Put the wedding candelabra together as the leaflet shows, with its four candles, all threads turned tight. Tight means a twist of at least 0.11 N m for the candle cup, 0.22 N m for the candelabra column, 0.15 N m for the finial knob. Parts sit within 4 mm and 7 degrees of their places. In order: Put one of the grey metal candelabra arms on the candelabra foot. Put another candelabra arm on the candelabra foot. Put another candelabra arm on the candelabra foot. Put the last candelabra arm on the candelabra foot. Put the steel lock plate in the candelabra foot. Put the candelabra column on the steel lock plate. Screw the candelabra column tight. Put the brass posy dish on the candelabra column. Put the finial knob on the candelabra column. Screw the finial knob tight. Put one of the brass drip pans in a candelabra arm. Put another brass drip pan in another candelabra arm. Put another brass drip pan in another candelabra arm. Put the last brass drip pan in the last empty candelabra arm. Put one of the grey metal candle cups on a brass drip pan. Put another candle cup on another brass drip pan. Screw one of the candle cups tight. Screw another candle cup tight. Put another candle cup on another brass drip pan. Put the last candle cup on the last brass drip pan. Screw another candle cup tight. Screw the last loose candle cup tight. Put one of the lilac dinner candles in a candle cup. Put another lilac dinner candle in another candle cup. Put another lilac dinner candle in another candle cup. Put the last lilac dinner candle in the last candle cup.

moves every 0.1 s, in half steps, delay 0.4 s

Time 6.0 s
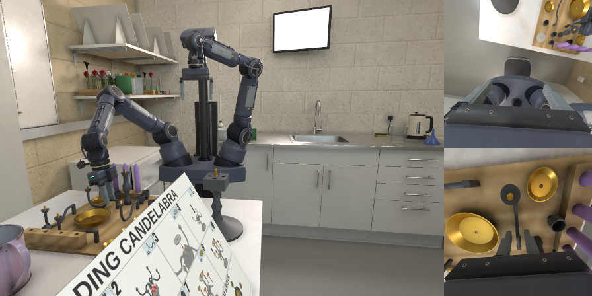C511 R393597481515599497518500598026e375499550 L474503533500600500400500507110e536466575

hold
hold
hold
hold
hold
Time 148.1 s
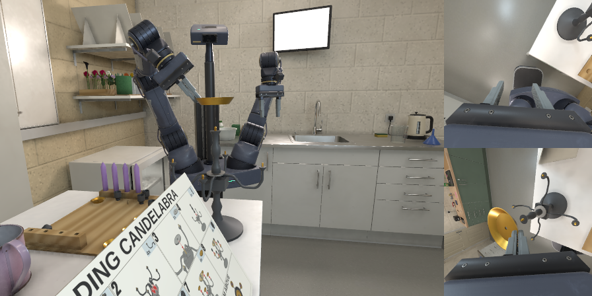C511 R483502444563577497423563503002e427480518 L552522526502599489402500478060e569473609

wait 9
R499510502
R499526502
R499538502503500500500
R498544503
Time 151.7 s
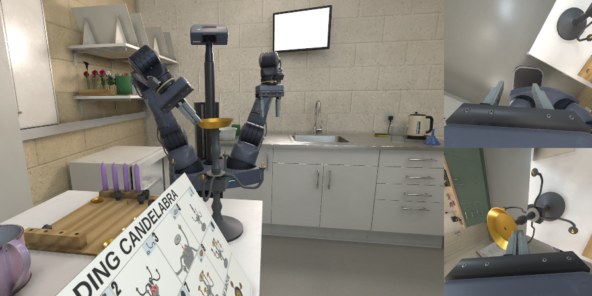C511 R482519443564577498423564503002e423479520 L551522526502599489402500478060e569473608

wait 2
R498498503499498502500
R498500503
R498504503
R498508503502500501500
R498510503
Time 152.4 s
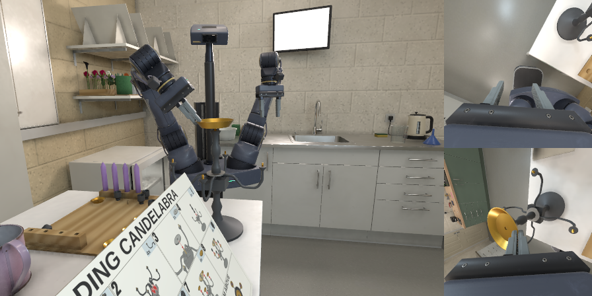C511 R483518443563578498423563504002e423479520 L552522526502599489402500478060e569473609

R499496502
R498488503500500500500
R498492503
R498498503498500499500
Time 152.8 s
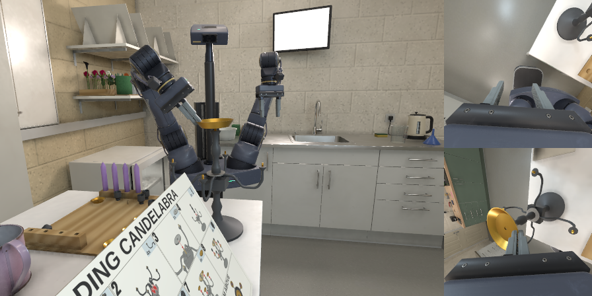C511 R483519443563577498423563503002e423479520 L552522526502599489402500478060e569473609

hold
hold
hold
R498500503502500501500
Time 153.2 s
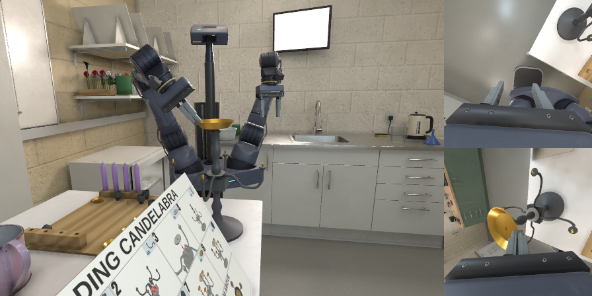C511 R483519443563578498422563503002e423479519 L552522526502599489402500478060e569473609

R498504503
R498508503
R498508503
R498506503
hold
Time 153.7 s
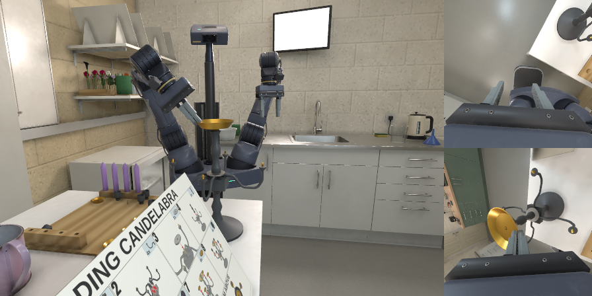C511 R483519443562578498422562503002e423479519 L552522526502599489402500478060e569473609

R498500503
hold
hold
R498500503500500500514
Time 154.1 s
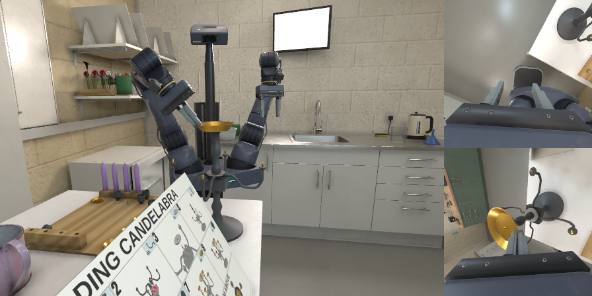C511 R483521443562578498422562503002e423479519 L552522526502599489402500478060e569473609

hold
hold
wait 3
R496492502
R489482502
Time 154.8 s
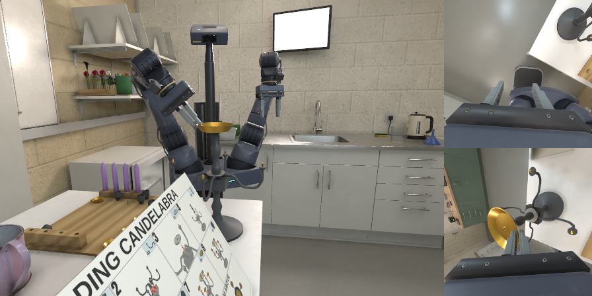C511 R483521444562578498422562504013e423479520 L552522526502599489402500478060e569473609

R474480502
R456488501500500503500
R436506497500500507530
R420530493499502512500
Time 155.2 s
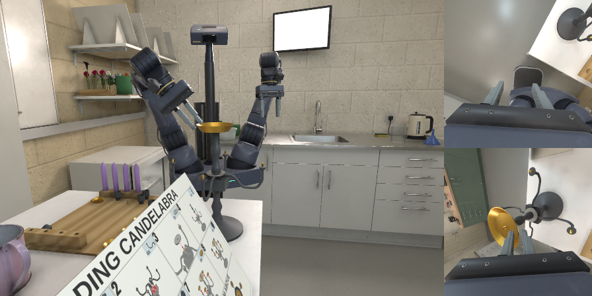C511 R482520443562578498422562504016e423479520 L552522526502599489402500478060e569473608

R406546491501504516500
R401554492502504518500
R402556490500502517500
R400558489500502517500
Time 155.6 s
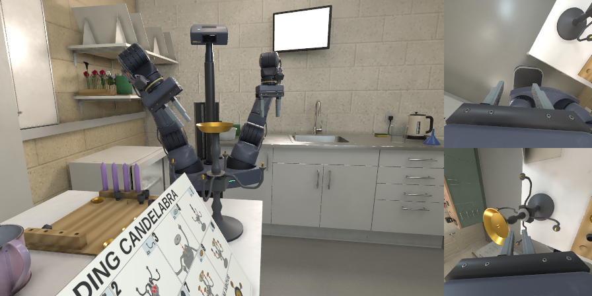C511 R471520443559580498420559504016e421479520 L552522526502599489402500478060e569473608

R400556489502504518500
R405554490502504518500
R402558490502504518500
R400558489500504517500
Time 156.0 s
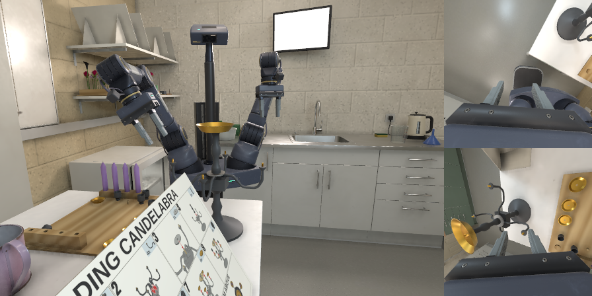C511 R450532440549587497413549506046e417481520 L552522526502599489402500478060e569473608

R402554490500502517500
R399554491502502518500
R402556490502504518500
R402556490502504518500
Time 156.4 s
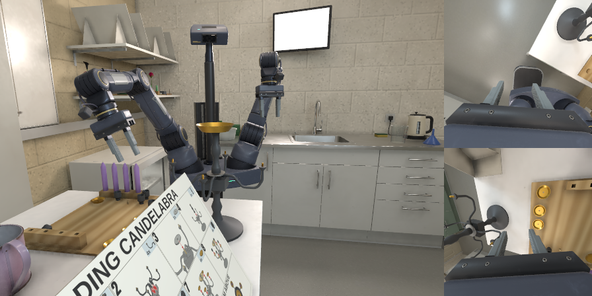C511 R428545437537593497408537509046e414484517 L551522526502599489402500478060e569473608

R402554490502504518500
R405554490500504517500
R405554490500504517500
R402554490502502518500
